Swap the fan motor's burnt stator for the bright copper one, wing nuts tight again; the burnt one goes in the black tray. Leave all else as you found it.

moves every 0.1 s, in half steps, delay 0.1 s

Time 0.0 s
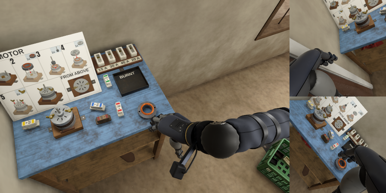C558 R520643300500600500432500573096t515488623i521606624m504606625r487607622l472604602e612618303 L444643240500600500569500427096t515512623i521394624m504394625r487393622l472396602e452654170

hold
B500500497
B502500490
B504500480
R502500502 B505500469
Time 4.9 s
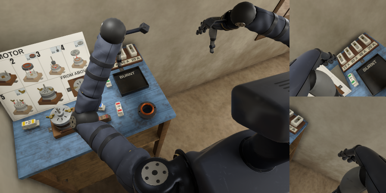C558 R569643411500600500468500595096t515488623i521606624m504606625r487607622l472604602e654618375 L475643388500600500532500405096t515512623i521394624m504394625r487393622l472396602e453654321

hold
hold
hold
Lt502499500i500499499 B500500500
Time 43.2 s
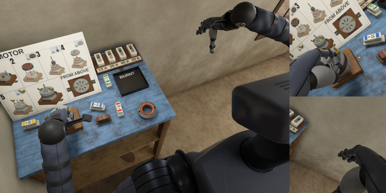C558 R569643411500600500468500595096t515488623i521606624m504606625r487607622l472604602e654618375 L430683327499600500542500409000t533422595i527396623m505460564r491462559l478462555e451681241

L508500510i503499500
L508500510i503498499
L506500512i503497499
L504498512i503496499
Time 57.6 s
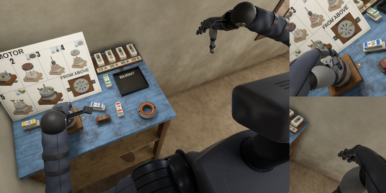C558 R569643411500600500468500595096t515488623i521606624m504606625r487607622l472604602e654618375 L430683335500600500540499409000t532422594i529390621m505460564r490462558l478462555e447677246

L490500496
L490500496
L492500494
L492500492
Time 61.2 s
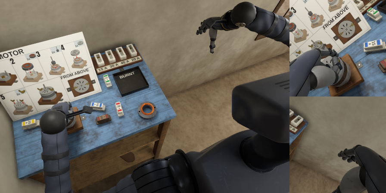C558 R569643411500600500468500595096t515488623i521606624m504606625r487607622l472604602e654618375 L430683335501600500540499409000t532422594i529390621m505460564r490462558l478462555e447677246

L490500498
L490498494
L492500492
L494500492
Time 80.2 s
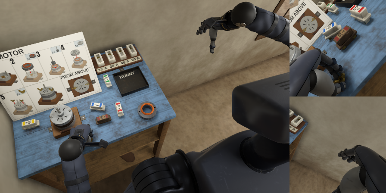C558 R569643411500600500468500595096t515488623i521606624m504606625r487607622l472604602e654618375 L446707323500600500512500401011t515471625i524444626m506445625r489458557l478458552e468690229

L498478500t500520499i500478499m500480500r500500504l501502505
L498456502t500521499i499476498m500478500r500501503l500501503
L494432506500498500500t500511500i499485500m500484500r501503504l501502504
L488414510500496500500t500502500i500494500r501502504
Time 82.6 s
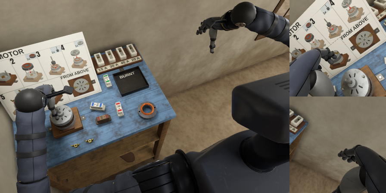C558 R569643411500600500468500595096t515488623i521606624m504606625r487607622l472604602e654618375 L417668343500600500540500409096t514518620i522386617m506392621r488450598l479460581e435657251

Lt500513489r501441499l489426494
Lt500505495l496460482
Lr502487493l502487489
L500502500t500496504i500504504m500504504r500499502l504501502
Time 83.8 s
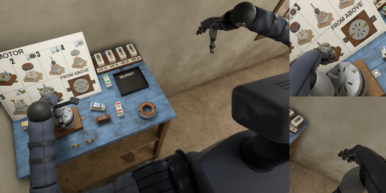C558 R569643411500600500468500595096t515488623i521606624m504606625r487607622l472604602e654618375 L417685344500600500541500409096t515519620i521392623m504392625r488391620l472394601e439667249

Lt500497500i500504501m500502500
L500504500t500497502i501500500m500500501
Lt500496501i500501500m500501500
Lt500493502i500502501m500501500
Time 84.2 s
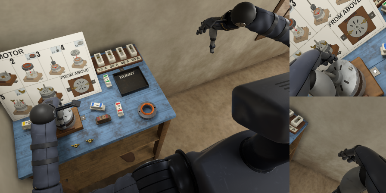C558 R569643411500600500468500595096t515488623i521606624m504606625r487607622l472604602e654618375 L417688343500600500541500409096t515515622i521395624m504393625r488392621l472395601e441669248

Lt501495502i500502501m500504500r500503501l500502502
Lt501489503i500509501m500512501r500511501l500508505
Lt500486501i500513500m500513500r500511501l500509505
Lt500497501i500511500m500512500r500512500l501509504
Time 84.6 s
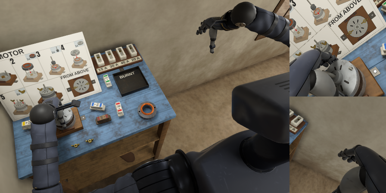C558 R569643411500600500468500595096t515488623i521606624m504606625r487607622l472604602e654618375 L417688343500600500541500409088t515505625i521402626m504402625r488400622l472400605e440669248

Lt500498501i500500501m500499500r500505500l500504502
Lt500485503i500503502m500499501
Lt501471502i499508502m500501500
Lt501473502i499513502m500506500
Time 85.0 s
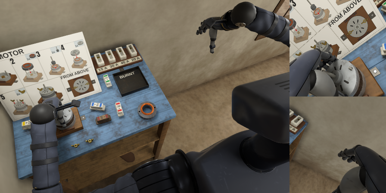C558 R569643411500600500468500595096t515488623i521606624m504606625r487607622l472604602e654618375 L418688343500600500541500409085t515503625i521403626m504403626r488407622l472405607e440669248

Li499514502m500507500
Lt500477501
hold
Lm501507500
hold
L500496502
L500480502
L498460502
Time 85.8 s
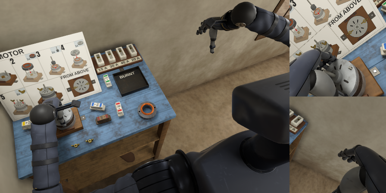C558 R569643410500600500468500595096t515488623i521606624m504606625r487607622l472604602e654618375 L418688343500600500541500409083t516501626i521403626m504404626r488407622l472406607e441669248

L498438502
L500424500
L498410492
L492408476
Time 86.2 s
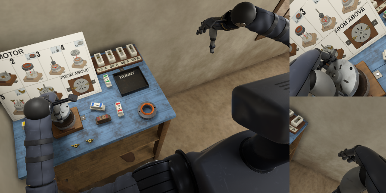C558 R569643411500600500468500595096t515488623i521606624m504606625r487607622l472604602e654618375 L417677343500600500541500409083t516501626i521403626m504404626r488407622l472406607e437663250

L482442444
L474488412
L472530400
L470552404
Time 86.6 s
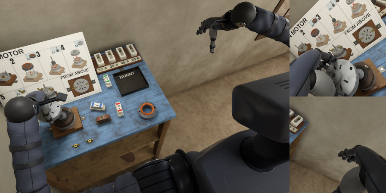C558 R569643411500600500468500595096t515488623i521606624m504606625r487607622l472604602e654618375 L414665332500600500541500409083t515501626i521403626m504404626r488407622l472406607e438663247

L472568412
L476576422
L484584442
L490588464
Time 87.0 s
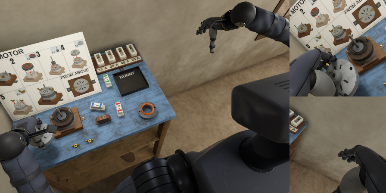C558 R569643411500600500468500595096t515488623i521606624m504606625r487607622l472604602e654618375 L408678314500600501541501409083t515501626i521403626m504404626r488407622l472406607e451678238

L496590484
L498588496
L502574500
L502556500
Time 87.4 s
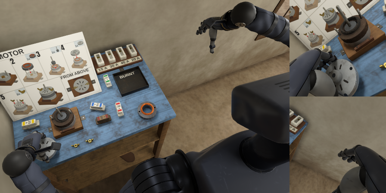C558 R569643411500600500468500595096t515488623i521606624m504606625r487607622l472604602e654618375 L407697309500600500541500409083t515501626i521403626m504404626r488407622l472406607e461687235

L500538498
L500526498
hold
hold
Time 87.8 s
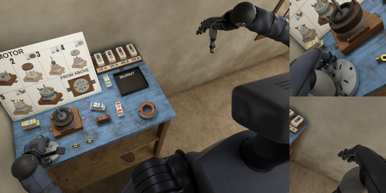C558 R569643411500600500468500595096t515488623i521606624m504606625r487607622l472604602e654618375 L407707309500600500541500409083t515501626i521403626m504404626r488407622l472406607e465690234

hold
Lt500483501i499511501m501506500
Lt500494501i500504501m500502500
Lt500501500i500499500m500499500r500499500l500499500
L500494500t500502500i500498500m500498500r500497500l500498499
L500474500t500502500i500497500m500497500r500496500l500497499
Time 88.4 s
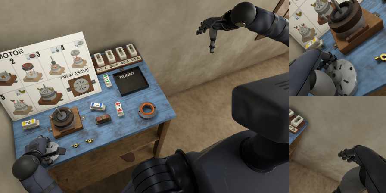C558 R569643411500600500468500595096t515488623i521606624m504606625r487607622l472604602e654618375 L407707309500600500541500409087t515503625i521401626m504402626r488406622l472406607e465690234

L500450502t500503499i500497499m500496500r500495500l500495498
L504422508t500506498i500495498m500492499r500491499l500490495
L506402516t500507498r500491499l500493496
L508396528i500496499r500493499l500495497
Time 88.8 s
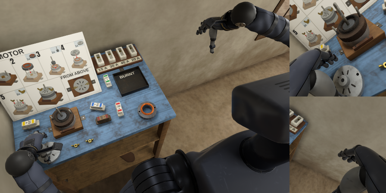C558 R569643411500600500468500595096t515488623i521606624m504606625r487607622l472604602e654618375 L407694310500600500541500409096t515508624i521396624m504396625r488397621l472398604e461687235

L512400538t500503499
L516408552m500499500
L520418564
L524442580t500501500
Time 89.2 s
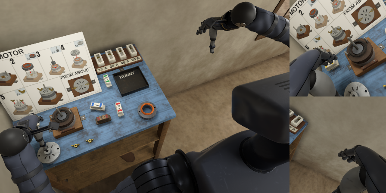C558 R569643411500600500468500595096t515488623i521606624m504606625r487607622l472604602e654618375 L410674319500600500541500409096t515512623i521393624m504393625r488393621l472395602e448676240

L528468592
L530498594
L526526584
L516558556
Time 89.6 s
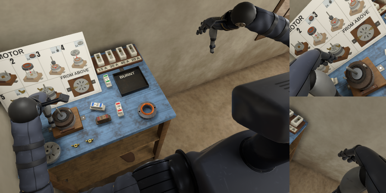C558 R569643411500600500468500595096t515488623i521606624m504606625r487607622l472604602e654618375 L416669338500600499541499409096t515513623i521393624m504393625r488393621l472395602e437663248

L508578526
L504586508
L502580500
L502562500
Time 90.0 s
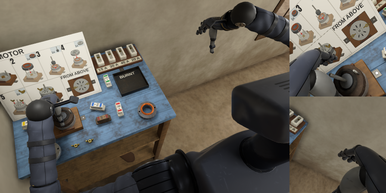C558 R569643411500600500468500595096t515488623i521606624m504606625r487607622l472604602e654618375 L417685343500600499541499409096t515513623i521393624m504393625r488393621l472395602e439667250

L500542500
L500522500
hold
hold
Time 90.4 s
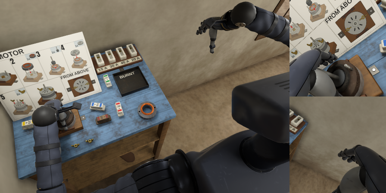C558 R569643411500600500468500595096t515488623i521606624m504606625r487607622l472604602e654618375 L417693343500600500541500409096t515513623i521393624m504393625r488393621l472395602e442672248

hold
Lt500491502i500508502m500508501r500511501l500505503
Lt500488502i500512502m500512501r500514501l500507504
Lt500489501m500512500r500513500l500507504
Lt500496501i500510500m500511500r500505500l501507503
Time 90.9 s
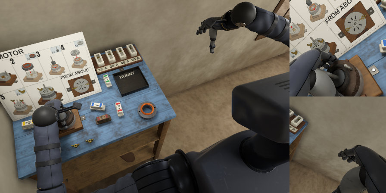C558 R569643411500600500468500595096t515488623i521606624m504606625r487607622l472604602e654618375 L418692343500600500541500409087t515505624i521403626m504402626r488405622l472401605e443672248

Lt500493501i499501500m500499500r499500500l501503502
Lt500478502i499507501m500501500r500498500
Lt501462500i499514502m500505500r500499500
Lt501461499i499518502m500508500
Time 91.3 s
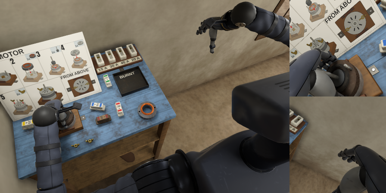C558 R569643411500600500468500595096t515488623i521606624m504606625r487607622l472604602e654618375 L418692343500600500541500409083t516502625i521404626m504404625r487406622l473406607e443672248

Lt501464497i499522501m501511499r500502500l499500500
Lm501512500
Lr500501500
Li499521501m501511500
hold
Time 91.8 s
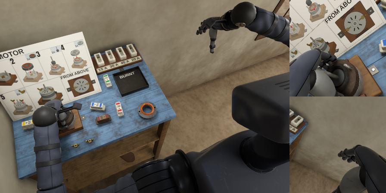C558 R569643411500600500468500595096t515488623i521606624m504606625r487607622l472604602e654618375 L418692343500600500541500409081t516501625i521404626m504404625r487407621l472408608e443672248

L498488502
L498470502
L500448502
L500432502
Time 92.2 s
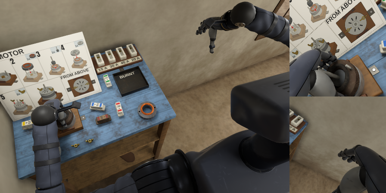C558 R569643411500600500468500595096t515488623i521606624m504606625r487607622l472604602e654618375 L417690343501600499541499409081t516501625i521404626m504404626r487407621l472408608e442671248

L500418502
L500402502
L508396510
L526400522500502500500
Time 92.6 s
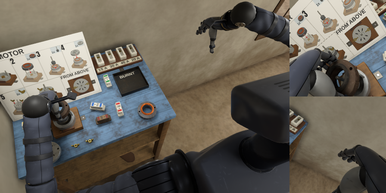C558 R569643411500600500468500595096t515488623i521606624m504606625r487607622l472604602e654618375 L417674344500600500541500409081t516500625i522404626m504404626r487407621l472408608e437664251

L548426538500504500500e478460548
L570462556502504500500
L584496570502506500500
L586510574500506500500
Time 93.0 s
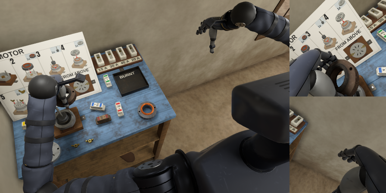C558 R569643411500600500468500595096t515488623i521606624m504606625r487607622l472604602e654618375 L429663353500600500539500408081t515500625i522404626m504404626r487407621l472408608e433656261

L584516572500506500500
L584516570502506500500
L586518568502506500500
L586518570502506500500
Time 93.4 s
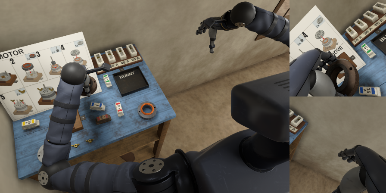C558 R569643411500600500468500595096t515488623i521606624m504606625r487607622l472604602e654618375 L446667369500600499535499406081t515500625i522404626m504404626r487407621l472408608e436662279

L586518570502506500500
L584518570502506500500
L584518570500508500500
L584518568500508500500
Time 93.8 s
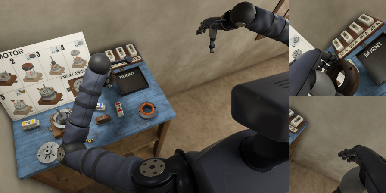C558 R569643411500600500468500595096t515488623i521606624m504606625r487607622l472604602e654618375 L464673385500600499531499405081t515500625i522404626m504404626r487407621l472408608e444667297

L584518566502506500500
L580518564502504500500
L568514554502504500500
L548508540502504500500
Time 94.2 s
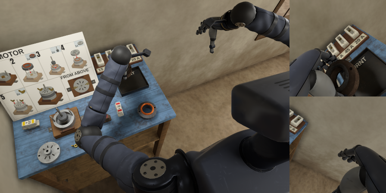C558 R569643411500600500468500595096t515488623i521606624m504606625r487607622l472604602e654618375 L481678399500600499526499404081t515500625i522404626m504404626r487407621l472408608e455670312

L528500522
L510496506
hold
L500494498
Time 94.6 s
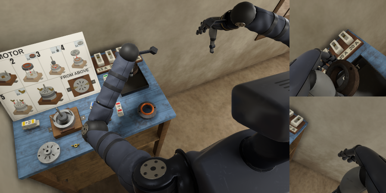C558 R569643411500600500468500595096t515488623i521606624m504606625r487607622l472604602e654618375 L486680404500600500525500403081t515500625i522404626m504404626r487407621l472408608e460670317

hold
L502504500
L504520500
L506542500
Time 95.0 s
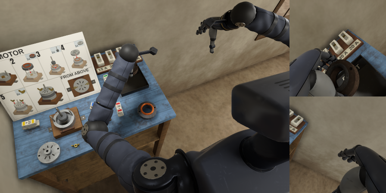C558 R569643411500600500468500595096t515488623i521606624m504606625r487607622l472604602e654618375 L487681404500600500525500403081t515500625i522404626m504404626r487407621l472408608e460670317

L506560502
L504568502
L502562502
L502546500
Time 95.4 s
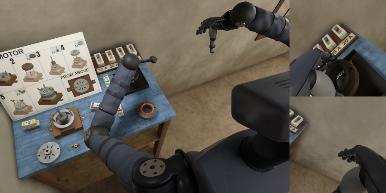C558 R569643411500600500468500595096t515488623i521606624m504606625r487607622l472604602e654618375 L487695405500600500525499403081t515500625i522404626m504404626r487407621l472408608e461676314

L502530498
L500518498
L500512498
L500506498
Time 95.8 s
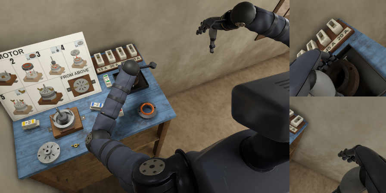C558 R569643411500600500468500595096t515488623i521606624m504606625r487607622l472604602e654618375 L487702405500600500525500403081t515500625i522404626m504404626r487407621l472408608e462679311

L502502498
hold
Lt502465498i498522501r501506500
hold
L500506498t501482501i499511501m500506500r500502500l500499500
L500504498t500499500i501500500m500500501r500499500l500499500
L500502498t500501500i500498500m500498500r500497500
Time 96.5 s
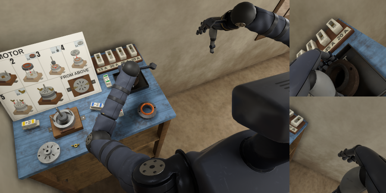C558 R569643411500600500468500595096t515488623i521606624m504606625r487607622l472604602e654618375 L487703405500600501525500403082t515501625i521403626m504403626r487408621l472407608e463680310

Lt500502500i500498500m500497500r500496500l500498499
L500490498t500503500i500498500m500497499r500495500l500496498
L500470498t500508499i500494499m500493500r500488500l499490495
L506448488t500510498i499490497m500491499r500487499l499487494
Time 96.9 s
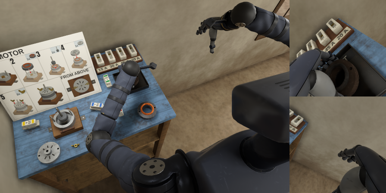C558 R569643411500600500468500595096t515488623i521606624m504606625r487607622l472604602e654618375 L488702404500600500525500403090t515504625i522399625m504399625r487402621l473407608e462680311

L514432470500498500500t500508498i499494498m500494499
L524438448i499499499
L534458428500496500500l500496497e486500486
L540478414498494500500
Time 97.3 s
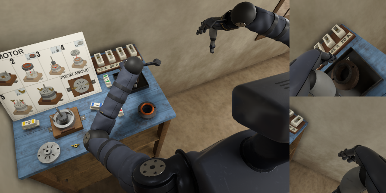C558 R569643411500600500468500595096t515488623i521606624m504606625r487607622l472604602e654618375 L492689397500600501526500404096t515514623i521395624m504392625r487391620l472396603e461677311

L542488410498494500500
L544490410498494500500
L544492410498494500500l499496498
L542492414498494500500
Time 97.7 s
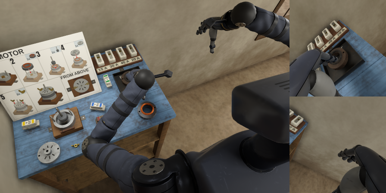C558 R569643411500600500468500595096t515488623i521606624m504606625r487607622l472604602e654618375 L501686378500600501531501405096t515514622i521396625m504392625r487391620l473397603e459680306

L538492420498494500500l499497498e496500494
L532492432498496500500l500499499e480478502
L522494452e470462508
L514498472498498500500e474464510
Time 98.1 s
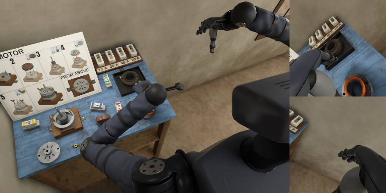C558 R569643411500600500468500595096t515488623i521606624m504606625r487607622l472604602e654618375 L508684362500600501534501406096t515514622i521396625m504392625r487391620l473396602e458680305

L506500488l499496498e486480506
hold
Ll499497498
Ll500499499
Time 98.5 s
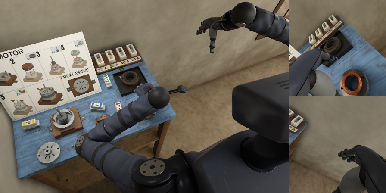C558 R569643411500600500468500595096t515488623i521606624m504606625r487607622l472604602e654618375 L509684360500600500535500406096t515514622i521396625m504392625r487391620l472394601e455676306

L500512500e490496494
L500536500e478490482
L498560498500500498500l499497498e478502466
L498574498l499496498e486518456
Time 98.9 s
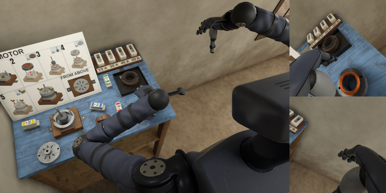C558 R569643411500600500468500595096t515488623i521606624m504606625r487607622l472604602e654618375 L509689360500600500535500406096t515514622i521396625m504392625r487391620l473397603e453675304

L498572498
L500554500500502500500l499498499
L500532500
L500514500500500500500
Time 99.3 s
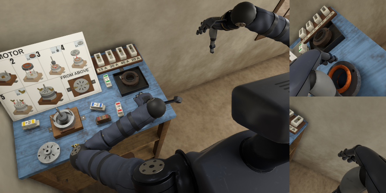C558 R569643411500600500468500595096t515488623i521606624m504606625r487607622l472604602e654618375 L509703359500600500534500406096t515514622i521396625m504392625r487391620l472393601e451678296

hold
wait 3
Lt500495502i500503501m500505501r500505501l500504503
Lt500487502i500511501m500512501r500512501l501510506
Lm500512501
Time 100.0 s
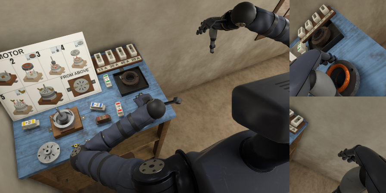C558 R569643411500600500468500595096t515488623i521606624m504606625r487607622l472604602e654618375 L509704359501600500534499406096t515513623i520398625m504393625r487392621l472395602e451679296

Lt500489500i501502500m500512500r500513500
Lt500494501m501500500r500504500l500502501
Lt500480502i500508502m500501500
Lt501467501i499517502m500506500
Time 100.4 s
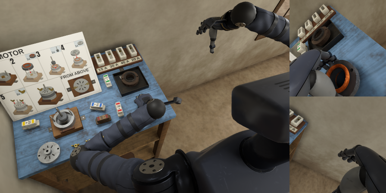C558 R569643411500600500468500595096t515488623i521606624m504606625r487607622l472604602e654618375 L509704359501600500534499406085t515503624i521402626m504404626r487407621l472404606e451679295

Lt501463499i499520502m500509500
Lt502464498i499522501m501511500r500501500l500502501
hold
hold
L500484502
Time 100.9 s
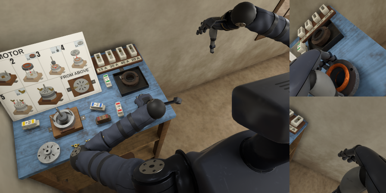C558 R569643411500600500468500595096t515488623i521606624m504606625r487607622l472604602e654618375 L509704359501600499534499406081t515500625i522403626m504404626r487406621l472406607e451679296

L498464502
L498432502
L494404498e496464542
L472400494e468430528
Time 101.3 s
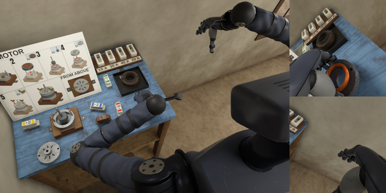C558 R569643411500600500468500595096t515488623i521606624m504606625r487607622l472604602e654618375 L509694360501600499534499406081t516499625i522403626m504403626r487406621l472406608e451677299

L444414490500498500500e438406494
L416438484500496500500e430418450
L402456482500496500500e436440418
L398464480500496500500e446448404
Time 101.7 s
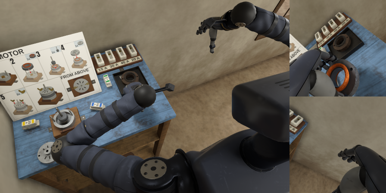C558 R569643411500600500468500595096t515488623i521606624m504606625r487607622l472604602e654618375 L496679357501600500536499407081t516499625i522403626m504403626r487406621l472406608e441662297

L398464482500494500500e454444402
L400466482
L398466484500496500500
L398464482500494500500
